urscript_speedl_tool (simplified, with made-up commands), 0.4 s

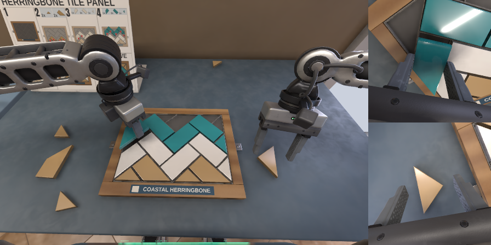R 224 353 175, -9 91 -40, -98 0 22, 71. L -144 355 253, 0 100 0, 70 0 -71, 47. Base. Head 0 53. Camera 408, 0 80 61, 100 0 0

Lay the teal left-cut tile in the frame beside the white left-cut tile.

right: speedl(in_tool([0.000, 0.000, 0.000, 0.00, 0.00, 0.00]), a=5)
right: rq_move(90)
left: speedl(in_tool([0.002, 0.002, 0.004, 0.00, 0.00, 0.04]), a=5)
left: rq_move(169)
set_base([0.000, 0.000, 0.000])
set_head([0.00, 0.00])
